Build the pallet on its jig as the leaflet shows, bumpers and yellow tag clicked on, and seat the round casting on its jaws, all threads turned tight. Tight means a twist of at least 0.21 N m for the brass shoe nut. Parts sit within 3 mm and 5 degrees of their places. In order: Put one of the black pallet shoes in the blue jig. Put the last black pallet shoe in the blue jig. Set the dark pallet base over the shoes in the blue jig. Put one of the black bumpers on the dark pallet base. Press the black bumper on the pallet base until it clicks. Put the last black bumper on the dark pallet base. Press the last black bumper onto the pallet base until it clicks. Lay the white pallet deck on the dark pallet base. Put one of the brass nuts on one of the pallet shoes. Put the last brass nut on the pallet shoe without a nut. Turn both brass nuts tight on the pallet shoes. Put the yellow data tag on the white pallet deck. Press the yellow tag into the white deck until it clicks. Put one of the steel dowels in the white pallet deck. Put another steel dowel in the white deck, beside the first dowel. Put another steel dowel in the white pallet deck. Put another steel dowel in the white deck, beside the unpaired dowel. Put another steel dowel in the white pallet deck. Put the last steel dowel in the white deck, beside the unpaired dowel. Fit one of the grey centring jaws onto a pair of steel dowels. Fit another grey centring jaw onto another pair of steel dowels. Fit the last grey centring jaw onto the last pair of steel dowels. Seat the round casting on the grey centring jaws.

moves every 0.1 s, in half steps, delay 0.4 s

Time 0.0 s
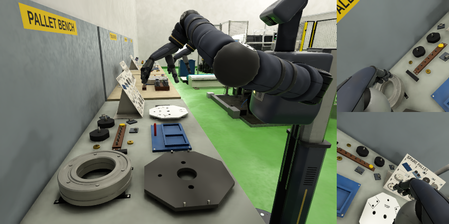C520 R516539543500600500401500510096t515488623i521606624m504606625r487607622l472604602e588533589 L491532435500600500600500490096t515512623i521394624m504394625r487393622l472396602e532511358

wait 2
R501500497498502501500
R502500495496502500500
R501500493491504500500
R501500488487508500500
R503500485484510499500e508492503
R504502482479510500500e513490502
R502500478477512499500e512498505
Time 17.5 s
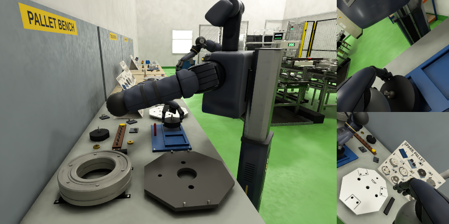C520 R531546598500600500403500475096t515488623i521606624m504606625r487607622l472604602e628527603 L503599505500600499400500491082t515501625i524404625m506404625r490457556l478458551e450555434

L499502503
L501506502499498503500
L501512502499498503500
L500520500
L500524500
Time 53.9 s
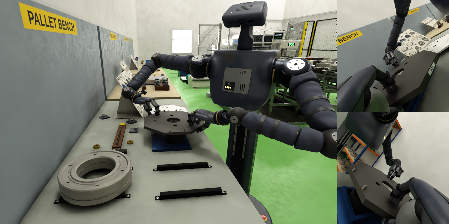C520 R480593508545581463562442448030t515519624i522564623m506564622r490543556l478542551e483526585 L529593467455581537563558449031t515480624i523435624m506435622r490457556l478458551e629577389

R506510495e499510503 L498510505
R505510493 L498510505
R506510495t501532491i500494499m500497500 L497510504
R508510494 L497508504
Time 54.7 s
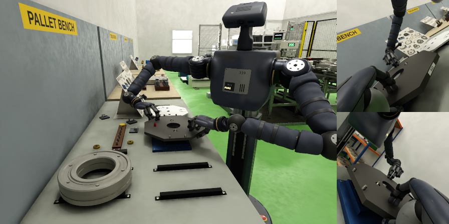C520 R480600508545581463562442448030t515519624i522564624m506564622r490543556l478542551e481529583 L529600467455581537563558449031t515480624i523435624m506434622r490457556l478458551e631578390

Ri500496499 L497496504
Rt501532491i500495499m500497500 Lt501470491m500499502
Rt501534489i499493498m500496499 Lt501471491i500502499
hold
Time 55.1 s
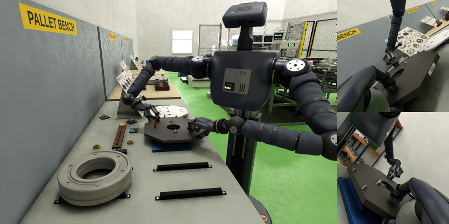C520 R480602508545581463562442448030t515519624i523564623m506564622r490543556l478542551e480530582 L529602467455581537563558449031t515480624i523435624m506434623r490457556l478458551e631579391

Rt501526494i500495499m500497500 L496496505t501478494
Rt500509499i500498500m500499500 L496496505t500492499i500501500m500500501
Rt500499500i500501500m500501500 Lt500501500i500499500m500499500
Rt500498500i500503500m500503500 Lt500502500i500497501m500498500
Rt500498500i500505501m500504501 Lt500502500i500496501m500496500
Rt500498500i500505501m500505501 Lt500502499i500495500m500495500
Rt500492499i501514501m500514502r500500503l501498502 Lt500508500i500487501m500487502r500502504l500502504
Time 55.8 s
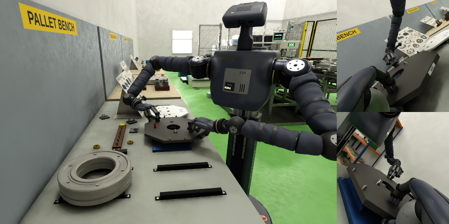C520 R481602508545581463562442448031t515518625i523564623m506564622r490543556l478542551e480530582 L529602467455581537563558449032t515482624i523435624m506434623r490457556l478458551e631579391

Rt500486499i501521501m500521502r500499504l500499503 Lt500515499i500479501m500480502r500501503l500501503
R500500500m500519502r500498507l500498506 Lt500514500r500502507l501502506
Rt500494500i500511500r499499504l500500504 Lt500506500i500489500r500500504l500500503
Rt500501500i500504500r499500504l500500502 Lm500496500r500501503l500500503
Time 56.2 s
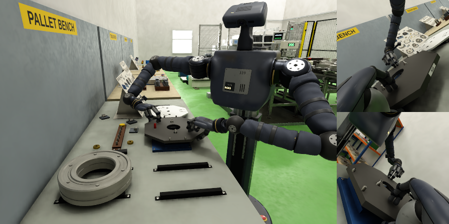C520 R481602507544582463563443448041t515513625i523569624m506569623r490543556l478542551e481529583 L529602467456582537563557448042t515486624i523430624m506429623r490457556l478458551e630579391

Rm500502500r500500502l500500502 Lt500498500r500500502l500500502
Rr500500502 Lt500498500r500500502
Rr500500502 Lr500500502
Rr500500502l501500501 Lr500500502l501500501
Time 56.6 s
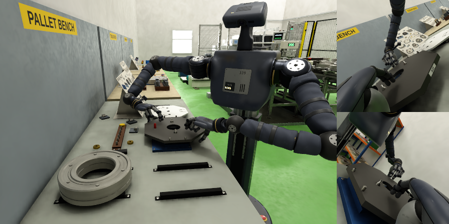C520 R481602507544582463563443448073t515501624i524590625m506590625r490541563l478540557e481529583 L529602467456582537564557448074t515499624i523410625m506410625r490459562l478460557e629579391

R498498501r500499501 L502498499
R496496502 L504496498r500501501
R497496504l500499501 L503496496l500501501
R497496504 L503496496
R497496504 L505496497
R496496502 L505496497
R496496502 L503496496
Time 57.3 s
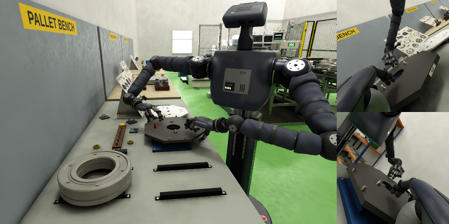C520 R481602507544582463563443448073t515503624i524590625m506591625r490540566l479540559e481529583 L529601467456582537564557448073t515497624i523410625m506409625r490459566l479460559e630579391

R498496501 L503496496
R499496503
L503498501
R498498501
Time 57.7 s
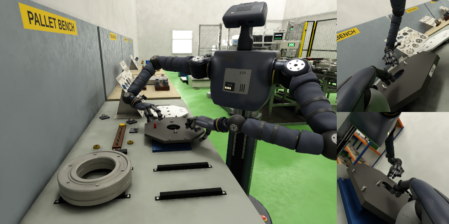C520 R480601508544582463563443448073t515503624i524590625m506591625r490540566l478539560e481529583 L530601467456582537564557448073t515497624i523410625m506409625r490460566l478461560e631578390

hold
hold
hold
R502484499 L500484500
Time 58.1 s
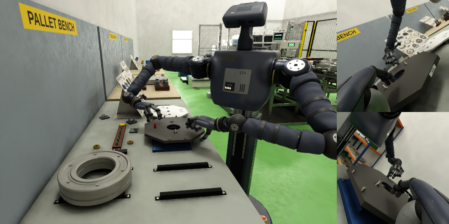C520 R480600508544582464563443448073t515503624i524590625m506591625r490540566l478539560e481529583 L530600466456582537564557448073t515497624i523410625m506409625r490460566l478461560e631577390

R502466499e514500518 L500466500
R500448500 L500448500
R501434502 L500434500
R501430502 L500428500
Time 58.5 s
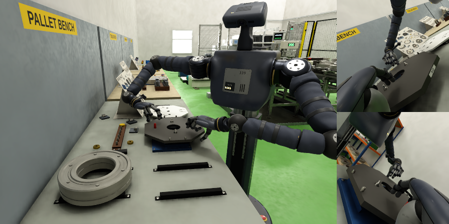C520 R480600508544582464563443448073t515503624i524590625m506591625r490540566l478539560e481529583 L530600466456582537564557448073t515497624i523410625m506409625r490460566l478461560e631577390

R502430499 L500428500
R501434497 L500434500
R500444500 L502446499
R500466500 L500466500
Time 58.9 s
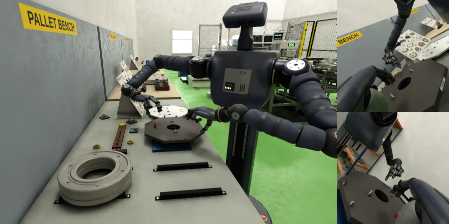C520 R480587509544582464563443448073t515503624i524590625m506591625r490540566l478539560e486528588 L530587466456582537564557448073t515497624i523410625m506409625r490460566l478461560e629575388

R500486500 L500484500
hold
L500500500
hold
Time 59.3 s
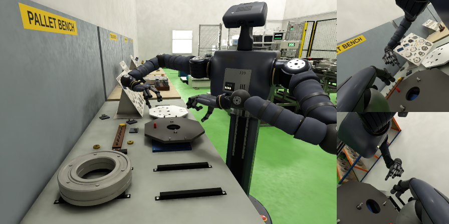C520 R480574508544582464563443448073t515503624i524590625m506591625r490540566l478539560e490526591 L530574466456582537564557448073t515497624i523410625m506409625r490460566l478461560e625570385

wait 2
R500500496504500500500
R499498489510498502500
R500498482517498502500
R498496474523500506500e481514485
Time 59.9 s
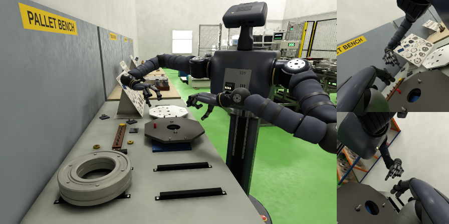C520 R480574508544582463563443448073t515503624i524590625m506591625r490540566l478539560e490526591 L530573466456582537564557448073t515497624i523410625m506409625r490460566l478461560e624569385

R494494467527500508500e476518481
R491490462531504511500e471514475
R487484455532510515500e469510471
R485476449533514519500
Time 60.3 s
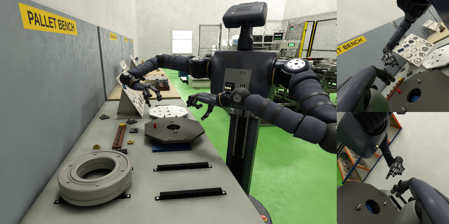C520 R479573507544585470564447444073t515503624i524590625m506591625r490540566l478539560e488526590 L530573466456582537564557448073t515497624i523410625m506409625r490460566l478461560e624569385

R482472444531520520500
R482464440525526523500
R481456438519530524500
R483450437515534524500
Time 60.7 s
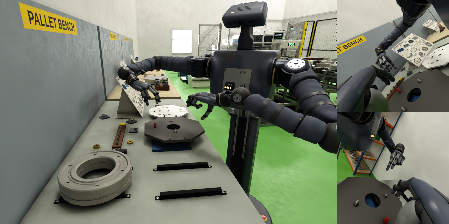C520 R477572499535593489566467432073t515503624i524590625m506591625r490540566l478539560e482530584 L530573466456582537564557448073t515497624i523410625m506409625r490460566l478461560e624569385

R484446439509536522500
R485446442503534519500
R491448448497530515500
R496452457493526513500e489484479 Le502500499
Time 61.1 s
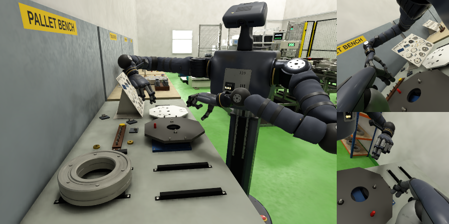C520 R472564486519598504555493417073t515503624i524590625m506591625r490540566l478539560e475530575 L530573466456582537564557448073t515497624i523410625m506409625r490460566l478461560e624569385

R497460468494522510500
R498470479495516507500
R500484487497508504500
hold
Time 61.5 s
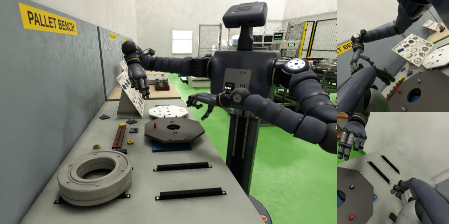C520 R469552473505600504532502405073t515503624i524590625m506591625r490540566l478539560e470529567 L530573466456582537564557448073t515497624i523410625m506409625r490460566l478461560e624569385

R500500500
hold
hold
R495508496t500507500i500494500m500495500
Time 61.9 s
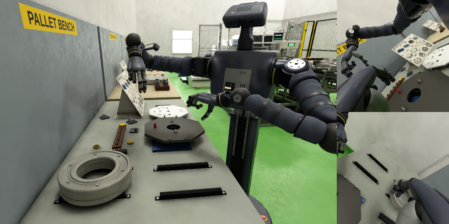C520 R468546468500600500520500402073t515503624i524590625m506591625r490540566l478539560e468526564 L530573466456582537564557448073t515497624i523410625m506409625r490460566l478461560e624569385

R486520491t500514500i500487500m500488500
R476538483i500487500m500488500
R463554477t500505500i500498500m500498500
R454568472500502500500t501518498i499492499m500493499r500500498l501501498
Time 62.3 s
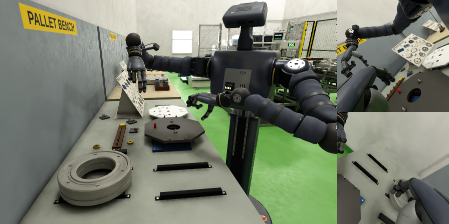C520 R468546468500600500520500402073t515503624i524590625m506591625r490540566l478539560e468526564 L530573466456582537564557448073t515497624i523410625m506409625r490460566l478461560e624569385

R447578467t500501500i500498500m500499500r500501500l501500500
R445584464t501516497i499489499m500489498r500501499l500500499
R445584464t500494501i501501501m500499501r500500501l500500501
R445584464498502501500
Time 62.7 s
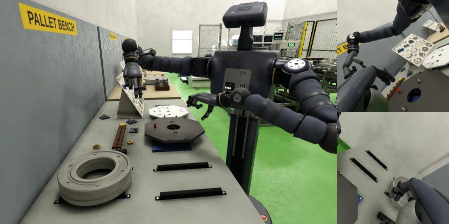C520 R463554464500600500521500402049t515515624i524578625m506580625r490540566l478539560e467527562 L530573466456582537564557448073t515497624i523410625m506409625r490460566l478461560e624569385

R445584464e485516454
R445582464i500502500e487514453
R446578465
R453568471499502503500t500499500
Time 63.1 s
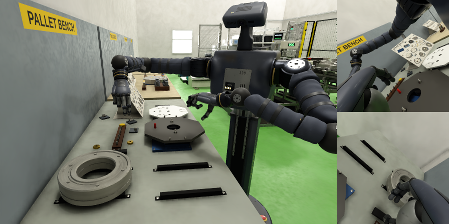C520 R451572457501600501520501402031t515526623i523572625m506573624r490541565l479539559e464531555 L530573466456582537564557448073t515497624i523410625m506409625r490460566l478461560e624569385

R463554477
R476534483
R488518490
R495506496
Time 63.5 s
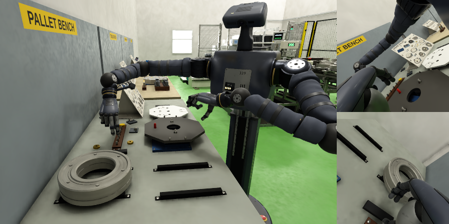C520 R439590449501600500519500402043t515518624i524576626m506576626r490540566l479539559e461535544 L530574466456582537564557448073t515497624i523410625m506409625r490460566l478461560e624569385

R498502501500500500500
hold
hold
R500506500
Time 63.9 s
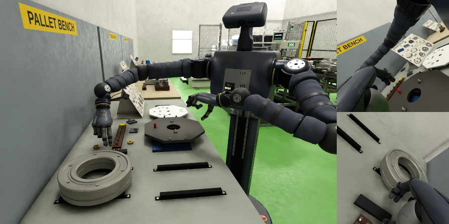C520 R433599445500600500518500402043t515518624i524576626m506576626r490540566l479539559e460539537 L530573466456582537564557448073t515497624i523410625m506409625r490460566l478461560e624569385

R500516500500502500500
R500530500
R500540500500502500500
R501544502
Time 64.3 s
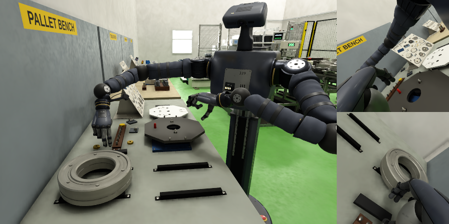C520 R432599445500600500518500402043t515517624i524576626m506576626r490540566l479539559e460539537 L530573466456582537564557448073t515497624i523410625m506409625r490460566l478461560e624569385

R500540500
R500530500
R500518500
R500508500
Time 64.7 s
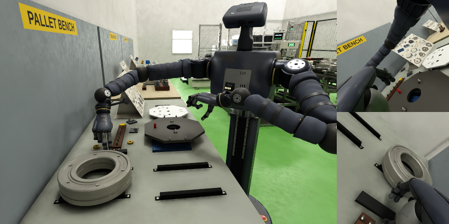C520 R432605445500600500517500401043t515517624i524576626m506576626r490540566l479539559e461541537 L530573466456582537564557448073t515497624i523410625m506409625r490460566l478461560e624569385

hold
hold
Rt500504500i500495500m500495500
Rt500512500i500487500m500488500
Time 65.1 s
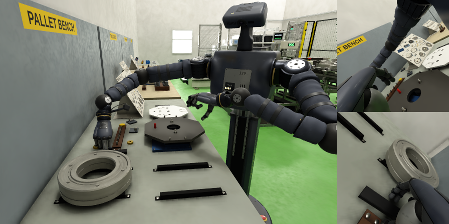C520 R432612445500600500517500401043t515517624i524576626m506576626r490540566l479539559e461544536 L530573466456582537564557448073t515497624i523410625m506409625r490460566l478461560e624569385

Rt500512500m500488500
Rt500511500i500488500m500488500
Rt500503500i500496500m500494500
Rt501508498i499495498m500496498
Rt503526490i498488495m500489494r500500498l500500498
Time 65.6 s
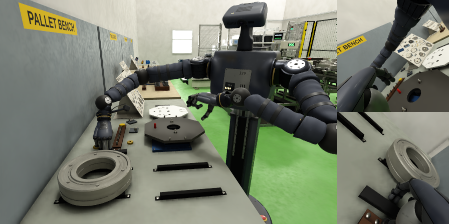C520 R432612445500600500517500401035t515521624i524571626m506571626r490540566l479539559e461545535 L530573466456582537564557448073t515497624i523410625m506409625r490460566l478461560e624569385

Rt505540481i497481492m499483490r500500497l501500497
Rt505542479i497479492m499481490
Rt505541479i496478491m499480489r500500497l501501497
Rr500500497
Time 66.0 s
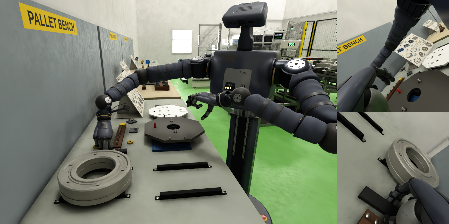C520 R432612445500600500517500401022t515526625i524564626m506564626r490540566l479539559e461544535 L530573466456582537564557448073t515497624i523410625m506409625r490460566l478461560e624569385

Rl500500498
Rt504538481i498478491m497480490r500500497l500500498
Rt504537483i499479492m497481491l500500498 L499500498
R503490501 L499500489
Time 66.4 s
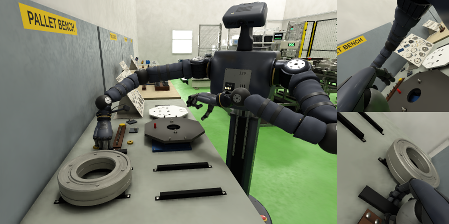C520 R432612445500600500517500401019t515529624i524564625m507564625r490540563l479539556e461545536 L530573466456582537564557448073t515497624i523410625m506409625r490460566l478461560e624569385

R505480502t504536483i498480492m500482491r500501498l500501498 L500500475499498498500
R516462501t504535484 L500498453499496494500
R532444501500502500500t504534485i497481493m499483492r500501498e500468525 L500498430498494492500
R558440503r500501499l500501499 L504498412499492489500
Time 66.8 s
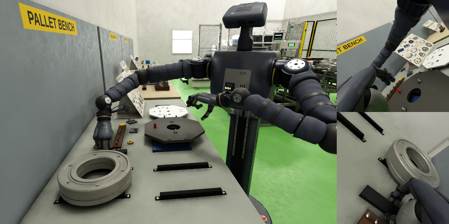C520 R432612445500600500517500401019t515529624i523564625m506564625r490540559l479540554e461545536 L530573466456582537564557448073t515497624i523410625m506409625r490460566l478461560e624569385

R581442507500502500500i497482493 L511500401497490486500
R595450509500504500500t503533485i497482493r499501499 L518498396496486484500
R599456507 L525498397495484482500
R601462508502504499500 L531498400494484480500e554460496
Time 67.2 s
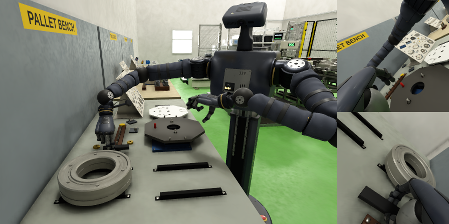C520 R436605445500600500516500401019t515529624i524564625m508564625r490541557l478541552e461540539 L530573456458584535567554449073t515497624i523410625m506409625r490460566l478461560e630563382

R601466508t504534485r500501499 L537498402494484480500e554460499
R604470509501504497500t504535484i497481493 L545500404492482481500
R604472509499504498500 L548500407492480480500
R606478508500504500500 L553498411492480480500
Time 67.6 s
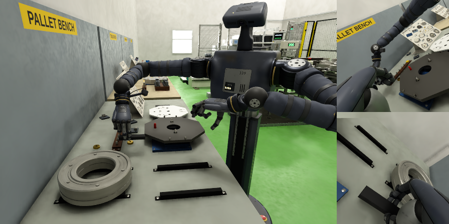C520 R456593447499600500514500401019t515529624i524564625m507564625r490542556l478542551e462535548 L534573433466589529578545456073t515497624i523410625m506409625r490460566l478461560e642555380

R604486509 L557498411491480482500
R596500506501502497500 L562500416491482482500
R584516506e492502472 L568500419491482482500
R556532504 L573500423489482483500
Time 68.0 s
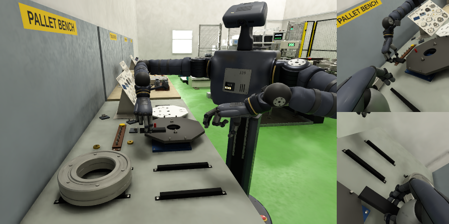C520 R479586449500600500511500401019t515529624i524564625m507564625r490543556l478542551e463533551 L544573412476595521589530465073t515497624i523410625m506409625r490460566l478461560e654547380

R526538502 L576498431490482485500
R510528502 L580498438491484487500
R501514502 L583500443491486487500
L579502452493488490500
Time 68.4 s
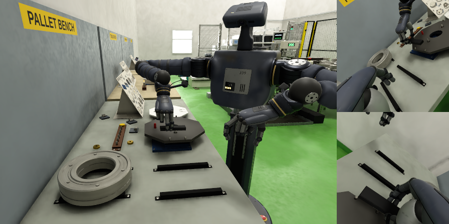C520 R500586451500600500509500400019t515529624i524564625m507564625r490543556l478542551e462533547 L559573393486598512596516477073t515497624i523410625m506409625r490460566l478461560e666541384

L571500463494492492500
R500500500500502500500 L553500477497494495500
L534500487498496496500
L514500493
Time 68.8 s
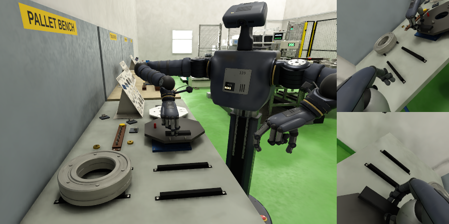C520 R503592451500600500510500400019t515529624i524564625m507564625r490543556l478542551e461535545 L577573378496600503599505489073t515497624i523410625m506409625r490460566l478461560e679537391

L504500498
hold
hold
R500500500498500501500
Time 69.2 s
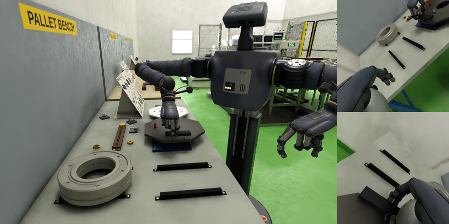C520 R503593451500600500509500400019t515529624i524564625m507564625r490543556l478542551e462536545 L589573372499600500600501494073t515497624i523410625m506409625r490460566l478461560e686533397

R499502498497500499500 L500500500
R497510499496500497500
R498516501
R500520500
R500522500
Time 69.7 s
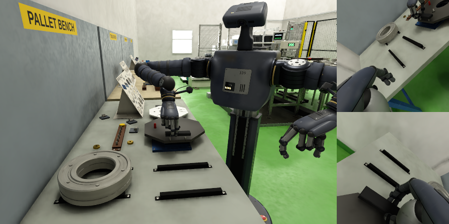C520 R503593451500600500509500400019t515529624i524564625m507564625r490543556l478542551e462536545 L590573372500600500600500494073t515497624i523410625m506409625r490460566l478461560e687533397

R500516500
R500510500
R500504500
R500502500
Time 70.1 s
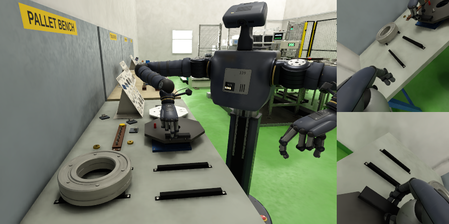C520 R503596451501600498509498400019t515529624i524564625m507564625r490543556l478542551e462537546 L590573372500600500600500494073t515497624i523410625m506409625r490460566l478461560e687533397

hold
Rt505535484m499482491
Rt504528489i498486495m499486494
Rt501510498i499495499m499495499
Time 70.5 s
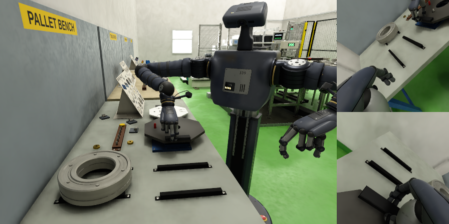C520 R503598451501600498509498400019t515529624i524563625m507564625r490543556l478542551e462538546 L590573372500600500600500494073t515497624i523410625m506409625r490460566l478461560e687533397

Rt500499500i500501500m499501500
Rt500498500i500502500m500502500
Rt500497500i500503500m500503500
Rt500497500i500504500m500504500
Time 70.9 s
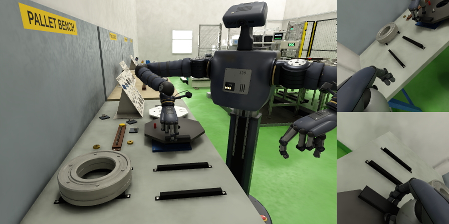C520 R503598451501600498509498400019t515529624i524564625m507564625r490543556l478542551e462538546 L590573372500600500600500494073t515497624i523410625m506409625r490460566l478461560e687533397

Rt500495500i500505500m500505500r500500503l500498504
Rr500499503l500499503
Rr500498507l501498506
Rr500499503l501500503
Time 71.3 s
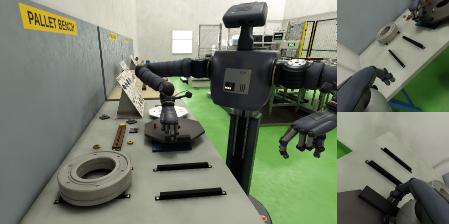C520 R503598451501600498509498400025t515526624i524566626m506566626r490543556l478542551e462538546 L590573372500600500600500494073t515497624i523410625m506409625r490460566l478461560e687533397

Rl500500503
Rr500500502l500500502
Rt500500501
hold
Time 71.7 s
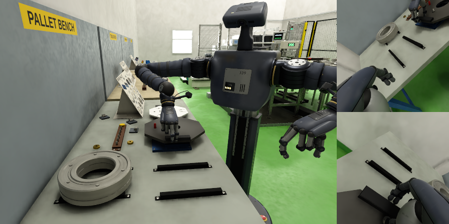C520 R503598451501600498509498400034t515522624i524571626m506571626r490541559l478540554e462538546 L590573372500600500600500494073t515497624i523410625m506409625r490460566l478461560e687533397

Rr500500502l501500501
R500500500t500501500r500500502
R500494500
R500486500r500500501l500499501
R505478502500494500500r500499501
R513476502500490500500
